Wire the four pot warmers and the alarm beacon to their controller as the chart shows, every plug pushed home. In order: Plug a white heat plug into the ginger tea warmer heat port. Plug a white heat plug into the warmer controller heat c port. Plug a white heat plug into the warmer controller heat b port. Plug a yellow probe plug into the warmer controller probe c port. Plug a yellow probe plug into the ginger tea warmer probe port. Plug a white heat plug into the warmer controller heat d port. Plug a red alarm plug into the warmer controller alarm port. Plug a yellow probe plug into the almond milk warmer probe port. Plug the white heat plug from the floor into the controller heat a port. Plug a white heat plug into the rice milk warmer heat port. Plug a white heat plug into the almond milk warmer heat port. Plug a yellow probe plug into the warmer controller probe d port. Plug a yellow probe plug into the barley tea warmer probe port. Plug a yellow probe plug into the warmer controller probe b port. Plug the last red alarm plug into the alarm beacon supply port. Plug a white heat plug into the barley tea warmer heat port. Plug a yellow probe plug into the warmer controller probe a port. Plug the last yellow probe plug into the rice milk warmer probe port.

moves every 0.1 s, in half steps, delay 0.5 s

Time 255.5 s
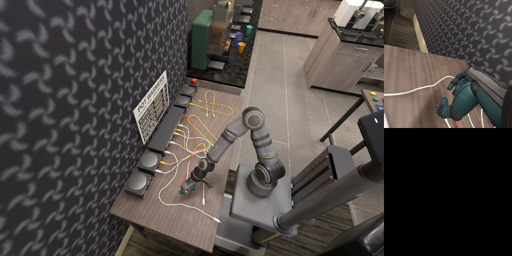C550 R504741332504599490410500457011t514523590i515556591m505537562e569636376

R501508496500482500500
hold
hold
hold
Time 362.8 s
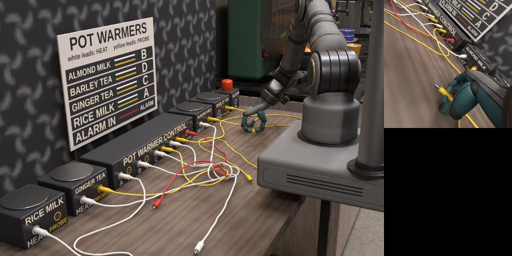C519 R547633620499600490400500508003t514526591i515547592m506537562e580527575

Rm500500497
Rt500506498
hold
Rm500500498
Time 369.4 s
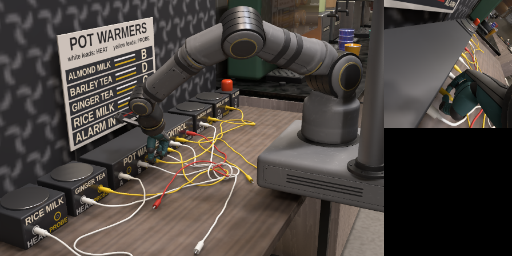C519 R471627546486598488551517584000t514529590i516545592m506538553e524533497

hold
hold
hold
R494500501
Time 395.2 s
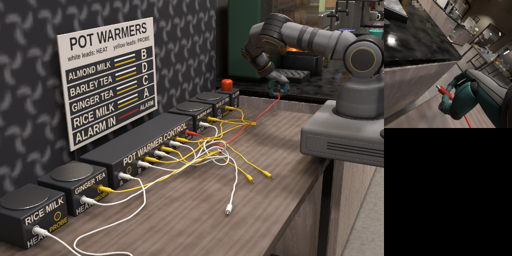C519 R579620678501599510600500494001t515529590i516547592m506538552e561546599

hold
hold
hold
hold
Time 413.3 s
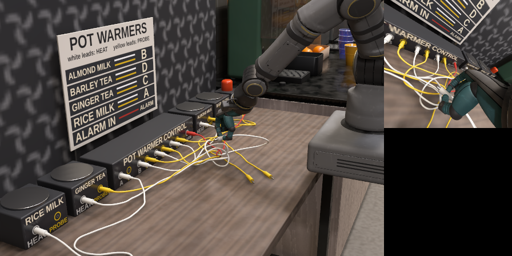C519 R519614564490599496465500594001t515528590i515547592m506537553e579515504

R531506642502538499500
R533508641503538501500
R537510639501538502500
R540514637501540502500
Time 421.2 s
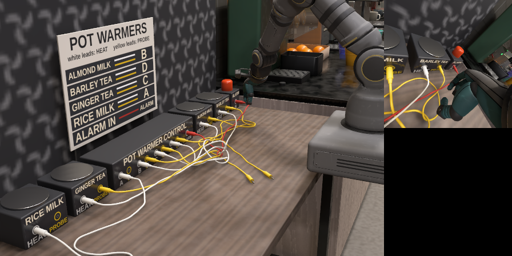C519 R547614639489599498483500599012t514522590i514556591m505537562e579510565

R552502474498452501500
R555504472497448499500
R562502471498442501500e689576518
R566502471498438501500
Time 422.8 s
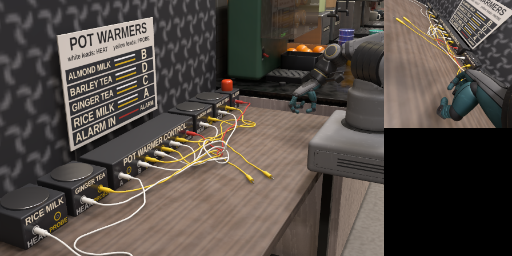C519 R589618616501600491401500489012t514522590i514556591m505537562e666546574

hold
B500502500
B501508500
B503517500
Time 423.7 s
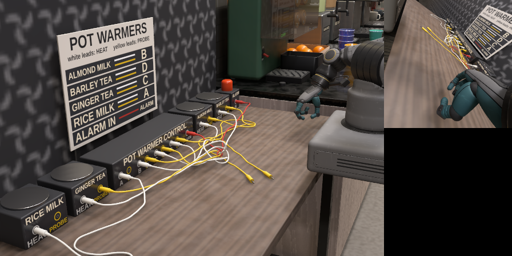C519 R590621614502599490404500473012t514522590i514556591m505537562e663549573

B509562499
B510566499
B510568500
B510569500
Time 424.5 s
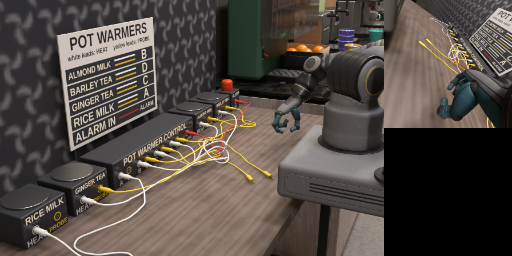C519 R561621575503599490404500473012t514522590i514556591m505537562e635549536

B508550499
B506543500
B505535500
B504526500
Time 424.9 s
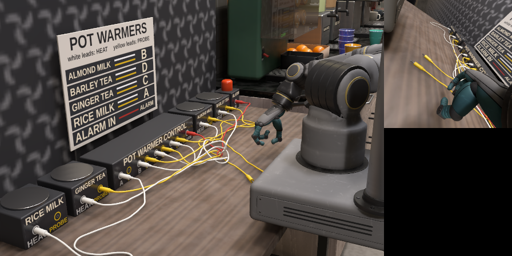C519 R544621552503599490404500473012t514522590i514556591m505537562e618549513

B502516500
hold
hold
hold
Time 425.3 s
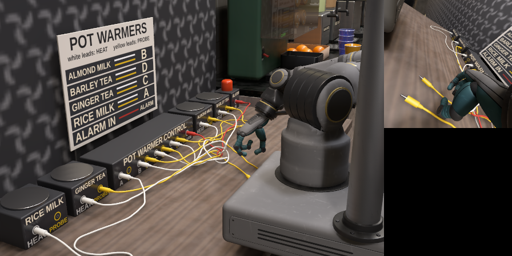C519 R533621537503599490404500474012t514522590i514556591m505537562e606549498

hold
hold
R505512493
R512526484
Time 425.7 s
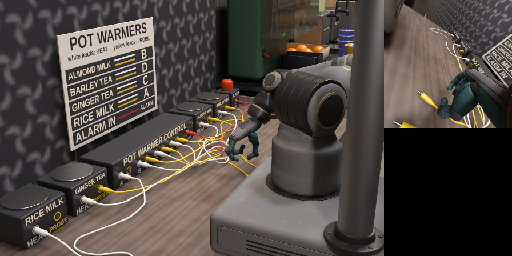C519 R530621533503599490404500474012t514522590i514556591m505537562e604549494

R516540480
R515546482500498500500
R510544490
R504536495
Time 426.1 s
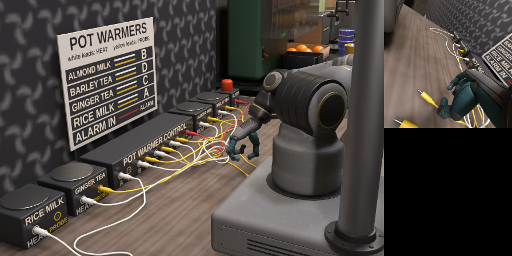C519 R530621533503599490404500474012t514522590i514556591m505537562e604549494

R499524498
R497516499
R498508501
hold
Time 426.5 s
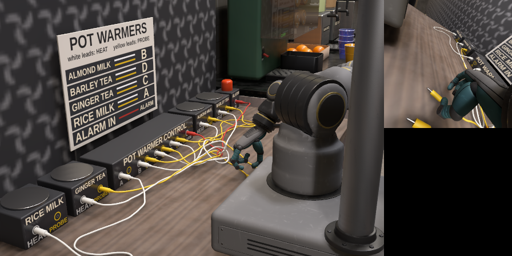C519 R533629530502599490404500473012t514522590i514556591m505537562e606552493

hold
Rt500502500i500498500
Rt500505500i500495500
hold
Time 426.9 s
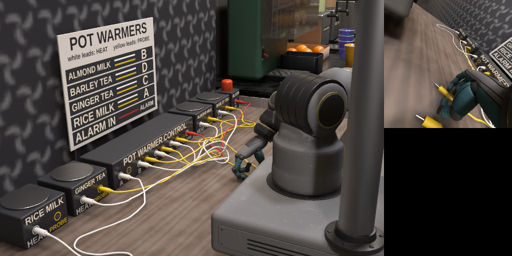C519 R534633530502599490404500473012t514522590i514556591m505537562e605554493

Rt501503500i501495500
Rt501502500i501495500
Ri500495500
Rt500502500i500495500
Rt500498500i500499500
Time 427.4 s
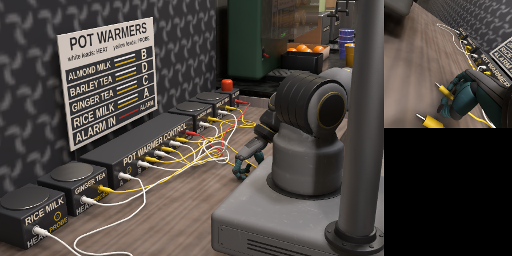C519 R534633530503599490404500473006t514526590i515553591m505537562e605554493

Rt500500499i500498499m500500499
Rt500503498i501496497m500500497
Rt500505497i501495497
Rm500500497
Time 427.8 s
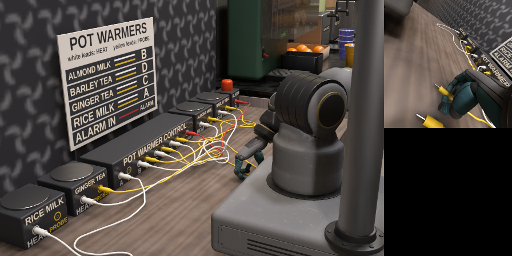C519 R534633530503599490404500473002t515528591i515548592m505537562e605554493

Rt501506498i501495498m500500497
hold
Rm500500497
Rt501506498i501494497
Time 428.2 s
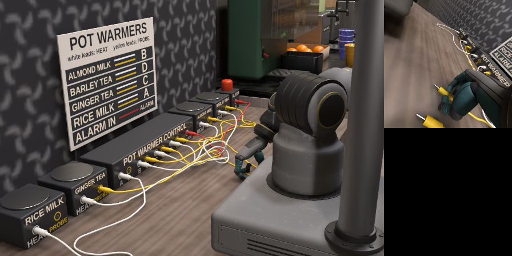C519 R534633530503599490404500473002t515527590i516547591m505537560e605554493

R498498501t501507497i501493496m500500498
R498492501t501513494i502488493m500501498
R497482499t502516492i503485491
R492464502i503485490m500501498
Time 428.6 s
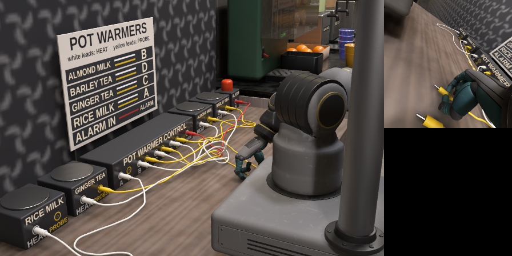C519 R534633530503599490404500473001t515528590i516547591m505537556e605554493

R484446504499506498500t502516491i503484489e500476496
R468440508501528497500
R455446509500550496500
R445458507500566496500
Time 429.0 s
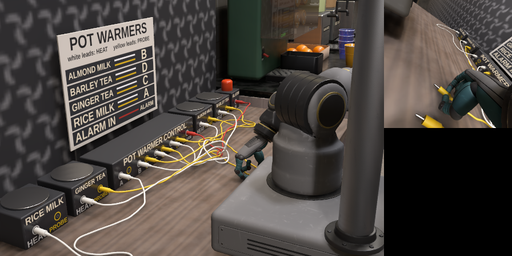C519 R534631530503599490404500473000t515529590i516546592m505538554e605553493

R438466504500570496500
R435472501500570496500
R432478501498570496500
R430484497498572496500
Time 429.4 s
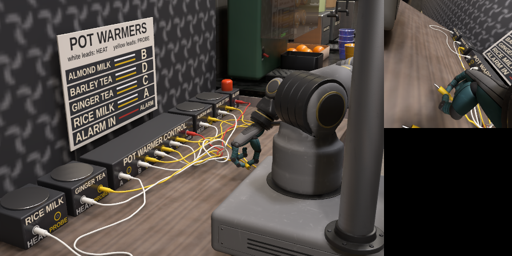C519 R529622531503599490401502488000t515529590i516546592m505538553e605546492

R429488495497570495500
R436490496498562496500
R443490497499554498500
R451492497501550497500
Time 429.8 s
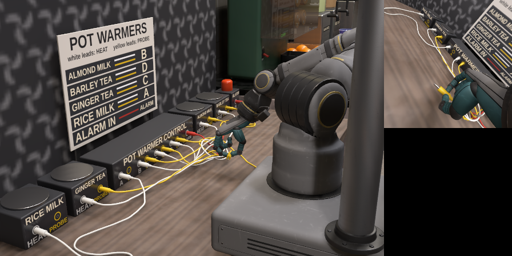C519 R517617532502599488405505532000t515529590i516546592m505538553e596527493

R453492498501544497500
R456492499501540497500
R460494497499538498500
R460496494499536498500
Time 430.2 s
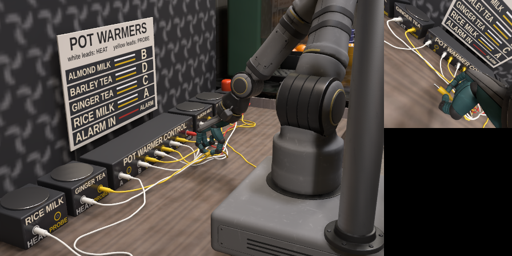C519 R505615530499599486429509570000t515529590i516546592m505538553e565505491

R460498494499536498500
R462500493499536498500
R461502492498536496500
R459504491496540497500
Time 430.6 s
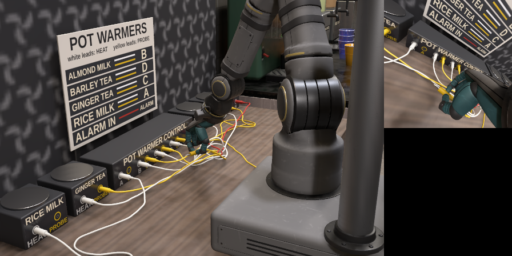C519 R497614530496599486450510586000t515529590i516546592m505538553e542500482

R450506488496548497500
R444508485497556499500
R441510480499562498500
R444516476497566499500
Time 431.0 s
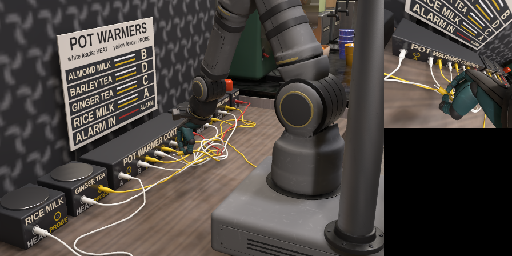C519 R489614528493599485472512595000t515529590i516546592m505538553e527501473

R458524473497566499500
R475530470498562501500
R496530475498548501500
R508524482498534501500
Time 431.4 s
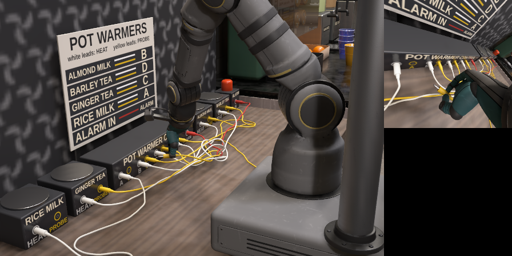C519 R479616525488598486508515599000t515530590i516546592m505538553e509509457

R511514492
hold
R503502501
hold
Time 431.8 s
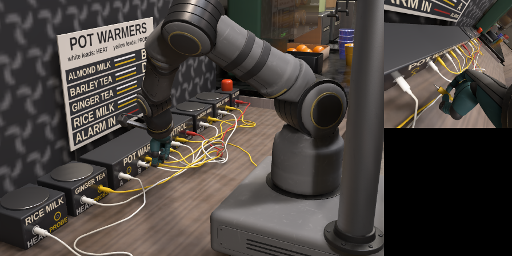C519 R475621520483598490542517589000t515529590i516546592m505538553e498523443

hold
hold
hold
R489506508499502498500
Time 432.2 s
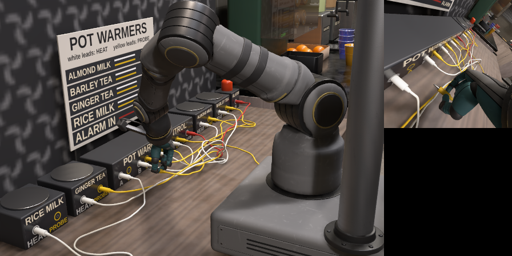C519 R476622519482598490546517587000t515529590i516546592m505538553e497525441

R475514516499504498500
R458520527499506498500
R449520532499508498500
R451516531500508500500
R459510525
R471504518500502500500
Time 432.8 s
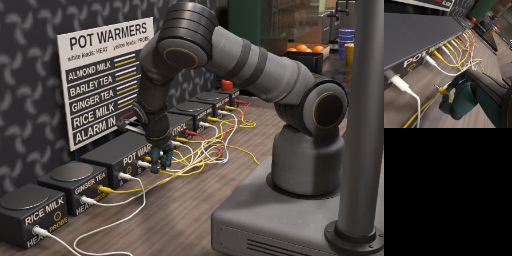C519 R474624520483598490548517586000t515529590i516546592m505538553e496527442

R480500513
R486498508
R489498506
R493498504
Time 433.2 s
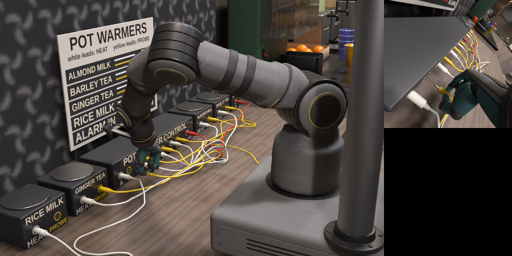C519 R465627526483598490552517584000t515529590i516546592m505538553e491535447

R494500506t503516492i503484488
hold
R495500503
hold
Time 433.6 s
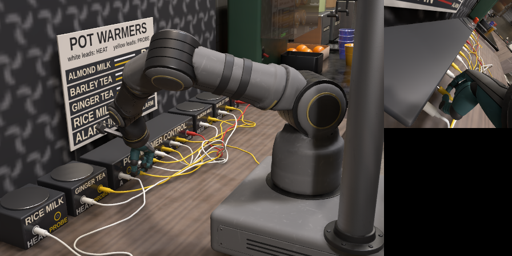C519 R462627527484598490552517584000t514529590i516546592m505538553e490537448

hold
hold
R491498505
R485498506
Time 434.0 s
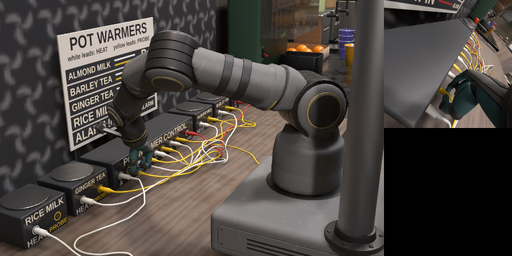C519 R462627528484598490552517584000t514529590i516546592m505538553e490538449

R483500507
R483500507
R481500508
R479500507
hold
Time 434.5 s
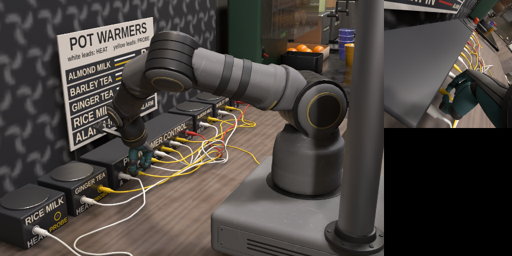C519 R461627528484598490552517584000t514530590i516546592m505538553e490538449

R489500504
hold
hold
R494500501
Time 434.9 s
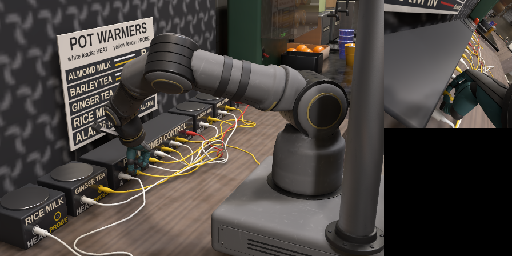C519 R459627529484598490552517584000t513530590i516546592m505538553e490539450

R497500499t505512494i503487491
R499500498t502504498i501495497
Rt499500500i500501500
Rt499499500
Rt499498500i500501500
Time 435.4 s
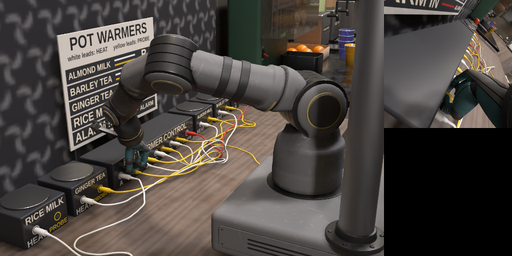C519 R459627529483598490552517584000t513530590i516546592m505538553e489539450

Rt500497500i500501500
Rt500493501i500506499m500500501
Rt501494500i499507498m500499505
Rt501497500m500498506
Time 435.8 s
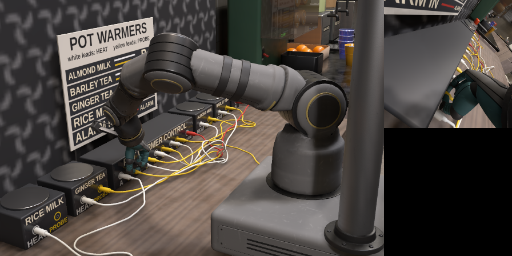C519 R459627529483598490552517584002t513529590i515549593m505538553e490539450

Rt501499500i499502500m500499506
R500498500t502500500m500500505
R502486499
R504470500t501498500i500501500
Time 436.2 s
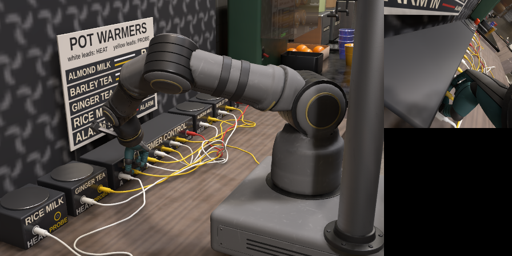C519 R459627528483598490552517584009t513524590i515553592m505538554e490539450

R511456496t500499500m500500501
R517450493500498500500
R523460492500488500500
R530472493500474500500e523460483
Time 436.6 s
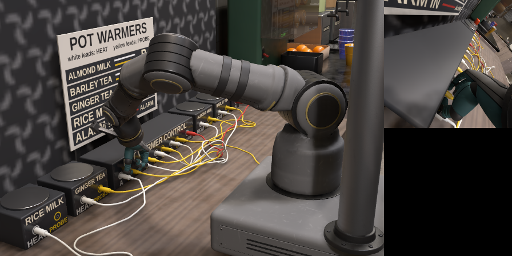C519 R459626528483598490552517584010t515523590i514556592m505536561e490538450

R545480496502458499500e532444492
R563482498504444498500
R574484503504436498500
R581488506504434500500
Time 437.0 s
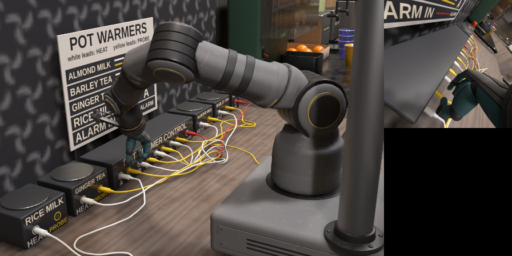C519 R461618527483598490550517585012t515522590i514557592m505536562e493532447

R583492510504434500500
R580494509504436500500
R567494509503444501500
R552494508503456501500
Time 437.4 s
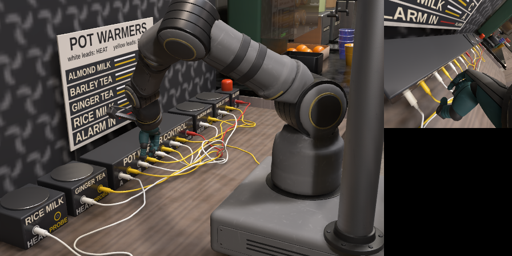C519 R474614527489598487515515598012t515522590i514557592m505536562e501519448

R543494508503464501500
R541496509503466501500
R541496509501468502500
R539496509501470502500
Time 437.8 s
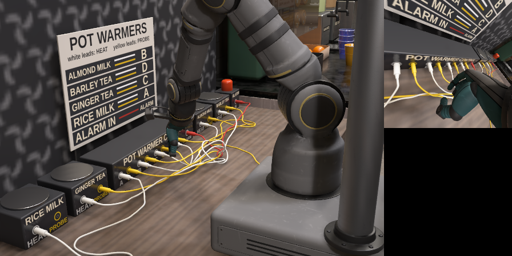C519 R488614528494599486476512596012t515522590i514557592m505536562e519503466

R538498507499470503500
R536500508499470503500
R539500508499468503500
R543502508501466502500
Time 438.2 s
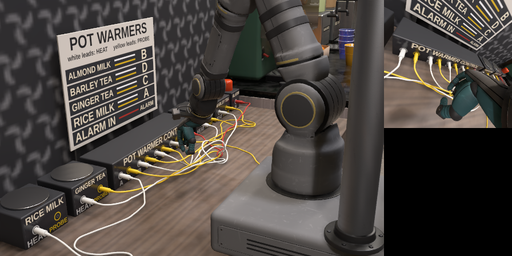C519 R495613529496599487458510590012t515522590i514557592m505536562e535499477

R546500509501464502500
R551502511502458504500
R562502514500450504500
R573502517501442506500
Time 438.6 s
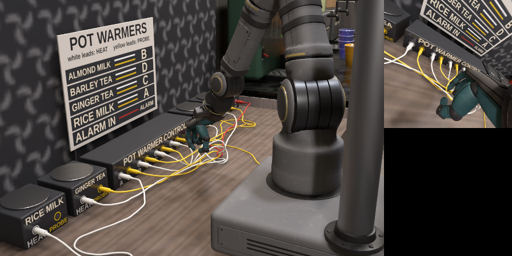C519 R503613530499599487438510578012t515522590i514557592m505536562e550500484

R579502521503436505500
R579504521503434505500
R576510518500434504500
R572514515498432505500e564612497
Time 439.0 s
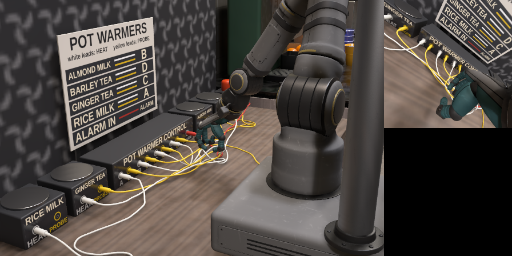C519 R511614532501599487421508561012t515522590i514557592m505536562e574508490

R567518514498432505500e538594507
R561520512497432504500e517578518
R551524511499436503500e499556528
R539526508498442501500
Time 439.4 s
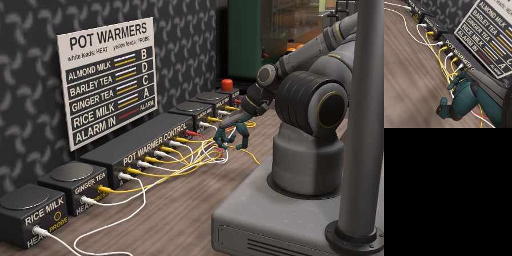C519 R528615536502599490402504519012t515522590i514557592m505536562e601530488

R523524505498456501500
R510518501497470499500
R503510501
hold
